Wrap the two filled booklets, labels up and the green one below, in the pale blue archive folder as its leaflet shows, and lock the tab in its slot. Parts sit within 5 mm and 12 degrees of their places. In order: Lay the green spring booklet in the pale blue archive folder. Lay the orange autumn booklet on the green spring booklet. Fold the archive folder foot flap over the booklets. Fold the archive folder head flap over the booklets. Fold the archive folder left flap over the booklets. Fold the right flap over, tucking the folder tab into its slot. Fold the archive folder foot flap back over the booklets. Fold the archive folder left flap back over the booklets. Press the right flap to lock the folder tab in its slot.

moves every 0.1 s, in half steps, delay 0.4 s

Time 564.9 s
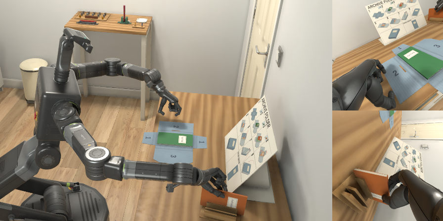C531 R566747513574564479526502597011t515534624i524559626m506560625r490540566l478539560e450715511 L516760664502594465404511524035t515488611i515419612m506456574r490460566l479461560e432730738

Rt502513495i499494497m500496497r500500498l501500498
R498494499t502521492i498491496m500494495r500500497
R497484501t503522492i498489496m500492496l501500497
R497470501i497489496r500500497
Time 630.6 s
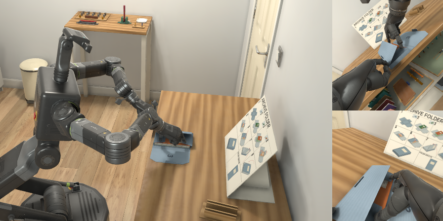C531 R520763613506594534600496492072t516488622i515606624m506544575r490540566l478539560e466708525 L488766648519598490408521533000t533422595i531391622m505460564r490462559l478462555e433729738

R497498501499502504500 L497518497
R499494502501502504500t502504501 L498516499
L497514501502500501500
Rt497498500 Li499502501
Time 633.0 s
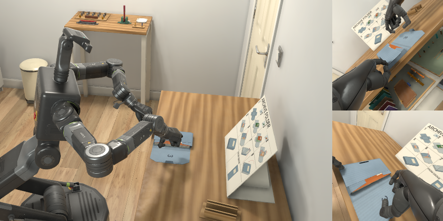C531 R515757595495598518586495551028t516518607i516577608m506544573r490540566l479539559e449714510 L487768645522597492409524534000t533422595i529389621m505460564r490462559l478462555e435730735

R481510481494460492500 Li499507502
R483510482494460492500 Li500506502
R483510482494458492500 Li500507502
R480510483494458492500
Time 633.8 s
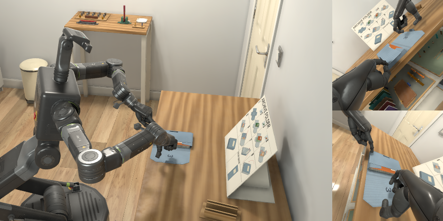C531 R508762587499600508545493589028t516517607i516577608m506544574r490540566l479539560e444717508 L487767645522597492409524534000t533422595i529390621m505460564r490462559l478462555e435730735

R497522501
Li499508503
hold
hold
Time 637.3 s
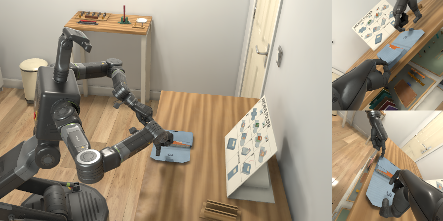C531 R507759589512599510526487596026t516519606i516577608m506544574r490540566l479539560e442717507 L487767645522597492409524534000t533422595i528390622m505460564r490462559l478462555e434730735

R499518496e477510494
R498506499504502495500
hold
hold
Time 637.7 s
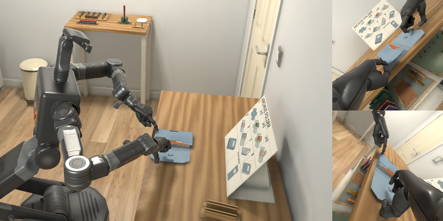C531 R507766586527594519525474593028t516517607i516577608m506544574r490540566l479539560e433721503 L487767645522597492409524534000t533422595i528390622m505460564r490462559l478462555e435731735

Li501507503
hold
R499500502
R503502509 Li502507502
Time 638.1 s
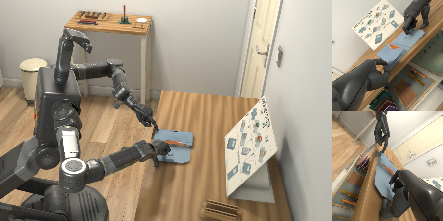C531 R507768586533592522525469592028t516517607i516577608m506544574r490540566l479539560e430723502 L487767645522597492409524534000t533422595i528391621m505460564r490462559l478462555e435731735

R504504514 Li502506502
R503502516
R501496511 Li501507502
R499488508 Li501507502
R499476508
R499464510
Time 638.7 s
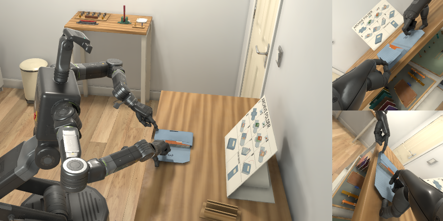C531 R507769587533592522525469592028t516517607i516577608m506544574r490540566l479539560e431722502 L487767645522597492409524533000t533422595i529390622m505460564r490462559l478462555e435731735

R499456515t500501499
R500450519498500499500 Li502506502
R500444525496500501500
R501442534493500502500
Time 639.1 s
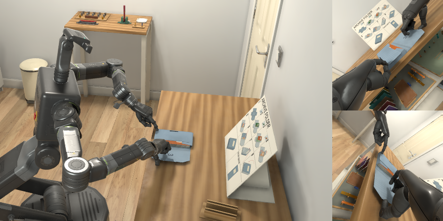C531 R508767588533592522525469592029t516516607i516577608m506544574r490540566l479539560e432722502 L487767645522597492409524533000t533422595i529391621m505460564r490462559l478462555e435731735

R503442541491500503500t501501499
R503446547489500503500
R503450554489500503500e556464527
R503460560492500506500e561458533 Li501506502
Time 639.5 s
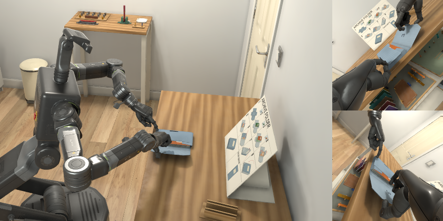C531 R508758591533592521525470592029t516516607i516577608m506544574r490540566l479539560e434721503 L487767645522597492409524533000t533422595i529391621m505460564r490462559l478462555e435731735

R503468556493500508500e556460533
R501484534e535478522
Rt500499500e516492509
hold
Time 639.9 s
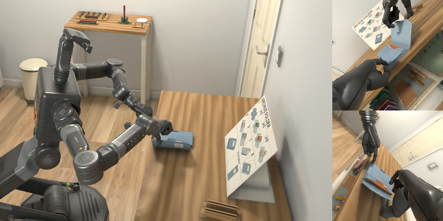C531 R509748599531594514526477594028t516518606i516577608m506544574r490540566l479539560e444716507 L487767645522597492409524533000t533422595i529390621m505460564r490462559l478462555e435731735

hold
hold
Rt499499500
R498504499
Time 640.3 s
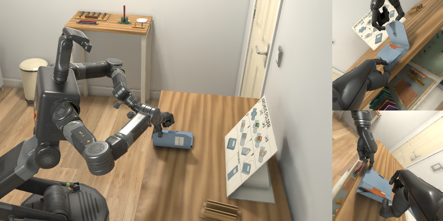C531 R509744606527596511526482595028t516518606i516577608m506544574r490540566l479539560e451711512 L487767645522597492409524534000t533422595i529390621m505460564r490462559l478462555e434730735

R499520496501498496500 Li500506502
R500534494503498497500
R502532501503500497500
R504518514500500500500
R509494537499500504500
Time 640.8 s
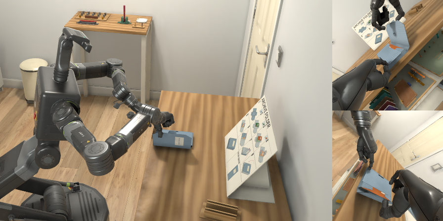C531 R509745606527596512526481595029t516516607i516577608m506544574r490540566l479539560e451711512 L487767645522597492409524533000t533422595i529390621m505460564r490462559l478462555e434730735

R515480556497498509500
R529476571497498514500t501501500e570458561
R535482571499498516500e568458567
R525488544498498512500 Li501507503
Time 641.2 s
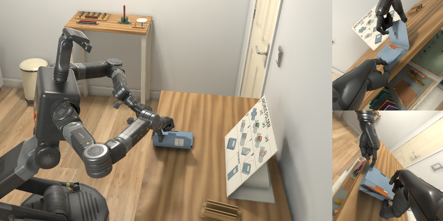C531 R510750607528595513525480595029t516516607i516577608m506544574r490540566l479539560e453712513 L487767645522597492409524534000t533422595i528390621m505460564r490462559l478462555e434730735

hold
Li501508503
Rt500500499
R499498502
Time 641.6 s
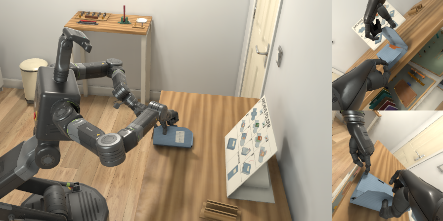C531 R515747618520597512526483595029t515516607i516577608m506544575r490540566l479539560e462706522 L487768645522597492409524534000t533422595i529389621m505460564r490462559l478462555e434730735

hold
Li501508503
R497498501t499500500
R501498504
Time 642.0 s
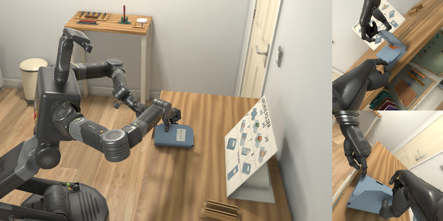C531 R516746620518598512526484595028t516517607i516577608m506544574r490540566l479539560e464705524 L487767645522597492409524534000t533422595i529389621m505460564r490462559l478462555e435730735

R522502530500496506500 Li501508502
R546508559499492515500
R555516569501490517500
R551520557502494513500 Li501509503
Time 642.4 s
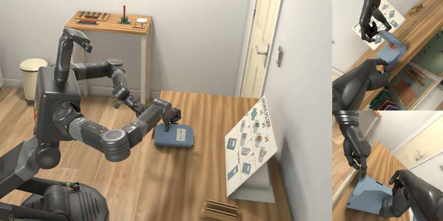C531 R516746620518598512526484595028t516517606i516577608m506544574r490540566l479539560e465705524 L487767645522597492409524534000t533422595i529389621m505460564r490462559l478462555e435730735

R542520544501498509500
R540518539502500507500t500499500e532508555
R527514528501500504500
hold
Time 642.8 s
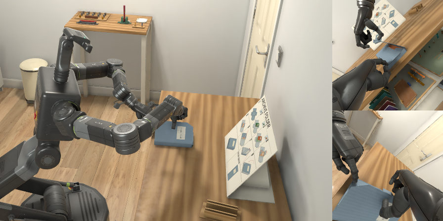C531 R525749631507599513522486597028t516517606i516577608m506544574r490540566l479539560e475705537 L488768645522597492409524534000t533422595i529389621m505460564r490462559l478462555e435730735

R499500502500500500500
Li500510503
hold
hold
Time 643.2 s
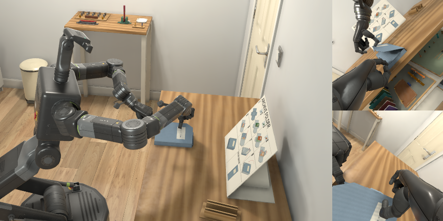C531 R531752636503599513522486597029t516517607i516577608m506544574r490540566l479539560e479706544 L488768645522597492409524533000t533422595i529389621m505460564r490462559l478462555e435731735

hold
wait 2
R499514510t500501500 L497504503i500510504
R497530520 L496498505
R498540525 L497498508
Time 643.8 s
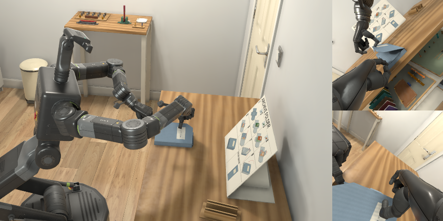C531 R531752636503599513522486597029t516516607i516577608m506544574r490540566l479539560e479706545 L488767645522597492409524533000t533422595i529390621m505460564r490462559l478462555e435730735

R499534521 L497500508i500509503
R498522512 L496502507
hold
Rt500499500 Li499507502
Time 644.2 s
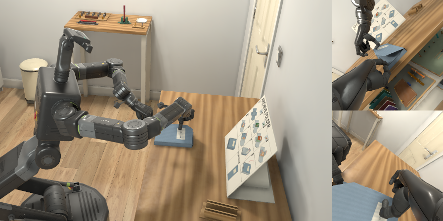C531 R531756639503599513522486597028t516517607i516577608m506544574r490540566l479539560e480707546 L487767645521597492409523534000t533422595i529391622m505460564r490462559l478462555e435730735

hold
R497498501
Li499506502
hold
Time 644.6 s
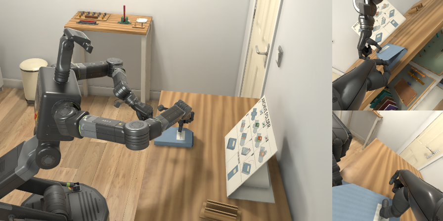C531 R531760640503599513522486597028t516517607i516577608m506544574r490540566l479539560e481709548 L487767646521597492409522534000t533422595i530391622m505460564r490462559l478462555e435729735

R497498503 Li499506501
hold
hold
hold
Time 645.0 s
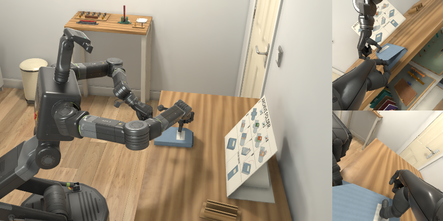C531 R531760640503599513522486597029t516517607i516577608m506544574r490540566l479539560e481709548 L487767646521598492409522534000t533422595i529391622m505460564r490462559l478462555e435729735

R497506503
R496512507t501500500
R496518507
R496518505 Li500506502
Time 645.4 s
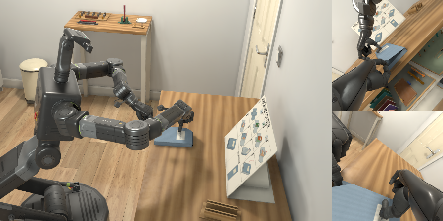C531 R531760641503599513522486597029t516517607i516577608m506544574r490540566l479539560e481709548 L487767646521598492409522534000t533422595i529391621m505460564r490462559l478462555e435729735

R497518503t500500499e504504508
R497514503
R499508502
R497510501
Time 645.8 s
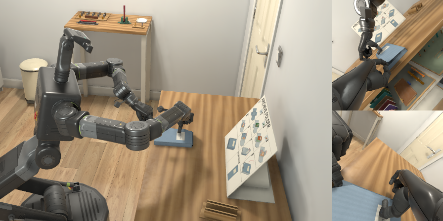C531 R531764642503599513522486597029t516517607i516577608m506544574r490540566l479539560e482711548 L487767646521598492409522534000t533422595i529391621m505460564r490462559l478462555e435729735

hold
R497508501500498500500
Rt500499500
hold
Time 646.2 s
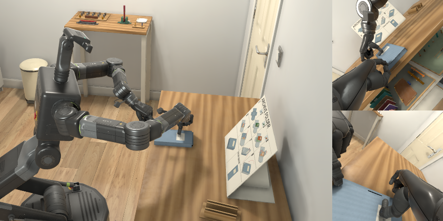C531 R531765642504599513522486596028t517517606i516577608m506544574r490540566l479539560e482710549 L487767646521598493409522534000t533422595i529391621m505460564r490462559l478462555e434729735

R497500501 Li500505502
R497490501
R499480502
R497472501t499499500 Li500504502
R497476501
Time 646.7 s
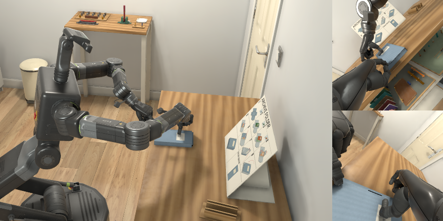C531 R531765642503599513522487597028t517517606i516577608m506544574r490540566l479539560e482711549 L487767646521598493409522534000t533422595i529391621m505460564r490462559l478462555e434729735

hold
Li500503501
hold
hold
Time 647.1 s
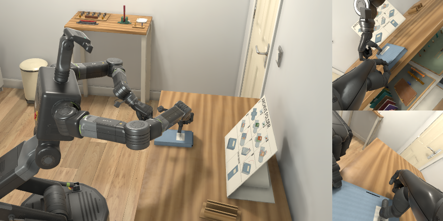C531 R531762642503599513522486597029t516517607i516577608m506544574r490540566l479539560e482710549 L487767646521598492409522534000t533422595i529391622m505460564r490462559l478462555e434729735

R497482491 L498484506e501482503
R496464480 L496464511i500503501e497468508
R497440465 L491438528
R496426456 L484424543i500498499
R496424454e482472473 L479426552i500497499
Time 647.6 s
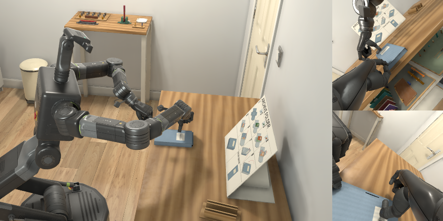C531 R531761642503599513522486597029t516517607i516577608m506544574r490540566l479539560e482709549 L487767646521598492409522534000t533422595i529391622m505460564r490462559l478462555e434729735

R496432461 L479438550i500497499
R497454472 L483456539i500498499
R497468482 L489472526
L494486511
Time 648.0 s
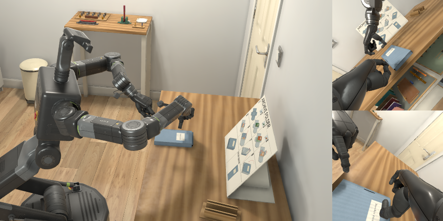C531 R530750635504599514522486597029t516517607i516577608m506544574r490540566l479539560e479706544 L485755652520598493408521534000t533422595i529393622m505460564r490462559l478462555e432722739

hold
R497498501
hold
hold
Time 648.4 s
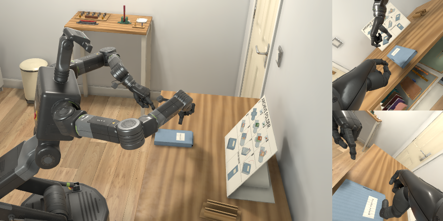C531 R530741630504599514522486597029t516517607i516577608m506544574r490540566l479539560e476703540 L483748659520598493408521534000t533422595i529390621m505460564r490462559l478462555e426717745

R501500496497506503500 L496502494
R507504492494514504500 L494508485501500498500
R513510485491524509500 L494514475501502496500
R515512482488530511500 L494518466503502492500
R518516478487534513500 L492520461503502492500
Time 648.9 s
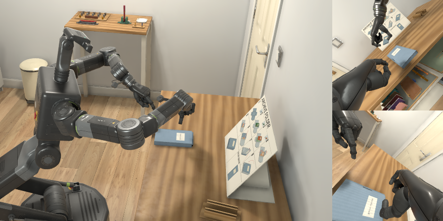C531 R530741629503599513522486597029t516517607i516577608m506544574r490540566l479539560e476703540 L483747659520598493408521534000t533422595i529390621m505460564r490462559l478462555e426717746

R518516478487534513500 L490520461503502492500e526510473
R518516478487534515500 L492520461503502492500e526508473
R518514478485534514500e504480518 L493518464503502492500
R518514478485534512500e504480520 L492520461503502492500
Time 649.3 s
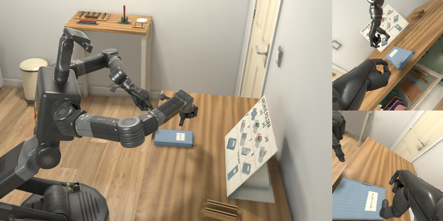C531 R533744625497600506541496591029t516517607i516577608m506544574r490540566l479539560e476700541 L482751653523597494410524535000t533422595i529390621m505460564r490462559l478462555e430719741

R518514478485534512500e506482521 L492518461500502494500
R518516477487534513500e509488524 L490522461502504494500
R518514477487532513500 L493520464503504492500
R518516477485534514500 L493522464503502492500
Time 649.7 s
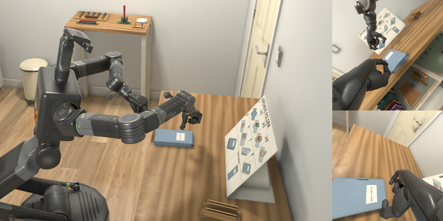C531 R537748621488599499560508579029t516517607i516577608m506544574r490540566l479539560e477697544 L481755645528596495411528537000t533422595i529390621m505460564r490462559l478462555e435721735

R518516478485534514500 L495522465501500492500
R517518480487534513500 L497526465500502494500
R513524481487532513500 L500528468498502493500
R509530486487532515500 L501530471498500493500
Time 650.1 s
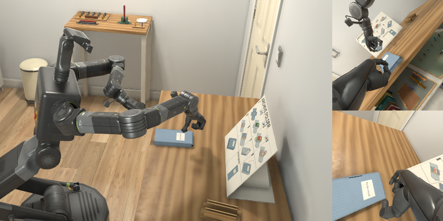C531 R540751616479598495574519565029t516517607i516577608m506544574r490540566l479539560e478695546 L480759638531595496413530539000t533422595i529390621m505460564r490462559l478462555e438723731

R503536492489532515500 L504530474497500495500
R496542499491530516500 L509526478497500495500
R489546503494526513500e510510522 L513520485
R484536505495518509500 L513512492e503504492
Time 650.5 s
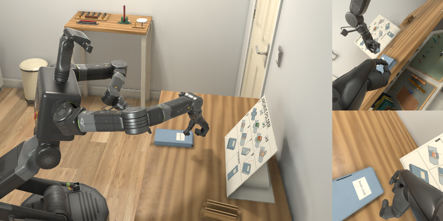C531 R543756612467594492584534542029t516517607i516577608m506544574r490540566l479539560e480695553 L480765631536593495415535540000t533422595i529390621m505460564r490462559l478462555e442730723

R480522504 L509504497
R484506503 L504498499
R491502501500500500500
L499498502
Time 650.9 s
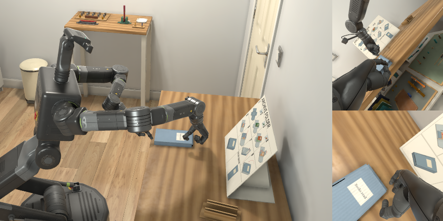C531 R542764612457590494587543526029t516517607i516577608m506544574r490540566l479539560e482697557 L483770628538592494416537539000t533422595i529390621m505460564r490462559l478462555e443733720

hold
hold
R494496500 L500496500
R489496501
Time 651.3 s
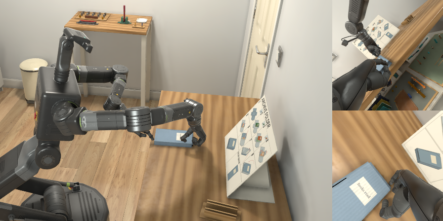C531 R540766612456590495587544524029t516517607i516577608m506544574r490540566l479539560e482696557 L484770627538592494416537539000t533422595i529390621m505460564r490462559l478462555e443733719

R487498500 L502496501
R487498502
R487498502
R487498502
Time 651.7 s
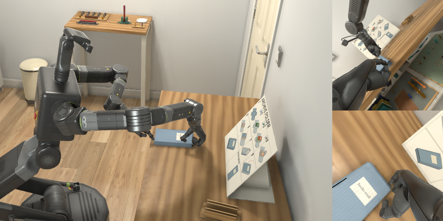C531 R540766612456590495587544524029t516517607i516577608m506544574r490540566l479539560e482696557 L484770627538592494416537539000t533422595i529391621m505460564r490462559l478462555e443733720

R487500500 L502498501i500498499
R487500500i500498500
Li499497499
Li499497499
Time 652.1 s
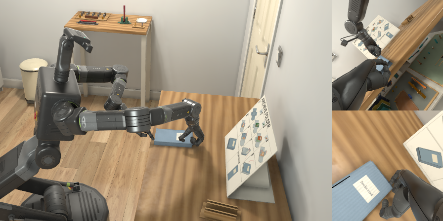C531 R538766612456590495587544524029t516517607i516578608m506544574r490540566l479539560e481696555 L484770627538592494416537539000t533422595i529392622m505460564r490462559l478462555e443733720

R493502502i500496500 Li499495499
Ri500495500
Li499494498
R491502501i501494499 L501500503
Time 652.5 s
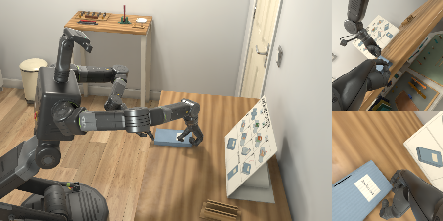C531 R537766612457590495587543524030t516517607i516579608m506544574r490540566l479539560e481696554 L485770627538592494416537540000t533422595i529393622m505460564r490462559l478462555e443733719

R489504501
R485504501i501494499 L503498503i499493497
R485504501i501494499 L504498501i498492497
R485504501i501493500 Li498491497
R487504502 L506498502i498490496
Li498489496
Ri501491500
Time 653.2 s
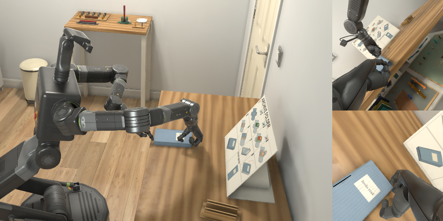C531 R536766612457590495587543523030t516517607i516579607m506544574r490540566l479539560e481695554 L485770627538592494416537540000t533422595i529394623m505460564r490462559l478462555e443733720

Ri501490499 Li498487495
hold
R487504502i501489499 L507496504i497487495
R484504503 L509494503i497486494
R482504503i502488499 L511494504
R480504502 L511494504
Ri502486498 Li497484493
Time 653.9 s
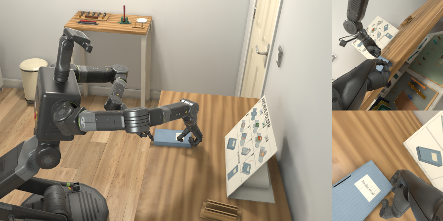C531 R536766612457590495588542523030t516517607i516580607m506544574r490540566l479539560e481695553 L485770627538592493417537541000t533422595i529394623m505460564r490462559l478462555e443733720

L511496506
Ri502485497 L511496506i496482493
Ri502484497 Li496481492
hold
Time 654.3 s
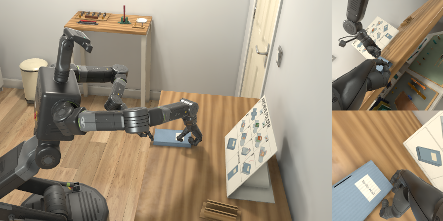C531 R536766612458591496588542523031t516517607i515581608m506544574r490540566l479539560e480695553 L485769626538592493417537541000t533422595i529396623m505460564r490462559l478462555e443733720

Ri503483496 Li496479490
R485506501i503482496 L511498506
R491506503 L509500505i495480491
R495504503i503481495 L506500506i495480490
R501502503 L504502508i495480490
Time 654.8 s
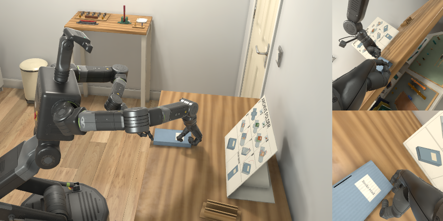C531 R536766612458591496588542523031t516517607i515581608m506544574r490540566l479539560e480695553 L485769626538592493417538542000t533422595i529395623m505460564r490462559l478462555e443733720

R506500502 L500500506i495482490
R515496501t501500500i501496498 L491502501i500498499
R517494499i499510503 L487500502i503508504
R515494501i498513504 L485498508i501515508
